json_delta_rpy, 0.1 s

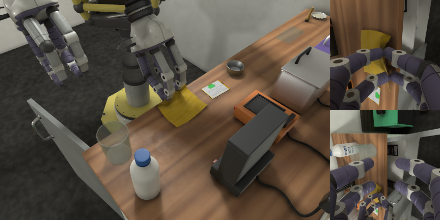R 676 26 962, 41 46 -79, -52 -59 -61, 46, tips 29 -36 235, 29 36 234, -29 36 234, -29 -36 234. L 584 298 838, 38 41 -83, -57 -60 -56, 0, tips 30 7 235, 29 -14 234, -29 1 230, -29 25 232. Camera 1130 353 1361, -65 -9 -75, -12 99 -1

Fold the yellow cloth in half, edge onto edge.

{"left": {"position": {"x": 2.5, "y": 1.9, "z": 5.5}, "rotation": {"roll": -2.3, "pitch": 2.0, "yaw": -1.0}}}
